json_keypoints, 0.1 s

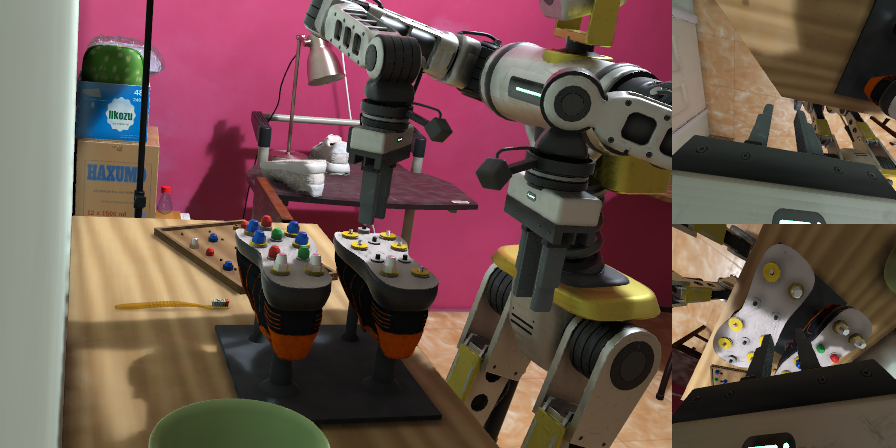R 372 45 1040, 0 0 -100, 74 67 0, 30. L 330 359 1047, 0 0 -100, -14 -99 0, 30. Base. Camera 892 1043 1350, -41 -87 -28, -91 39 12
{"right": {"points": [371.8, 45.3, 1160.3, 353.2, 28.8, 1040.3, 390.3, 62.1, 1040.3]}, "left": {"points": [329.9, 359.3, 1167.0, 326.5, 333.8, 1047.1, 333.6, 383.7, 1046.9]}, "base": [0.0, 0.0, 0.000]}

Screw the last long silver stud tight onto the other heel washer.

{"right": {"points": [380.1, -11.5, 1161.3, 363.8, -31.3, 1041.5, 396.3, 6.5, 1041.2]}, "left": {"points": [329.9, 359.1, 1167.0, 326.5, 333.8, 1047.1, 333.6, 383.7, 1047.0]}, "base": [-0.1, 0.0, 0.000]}
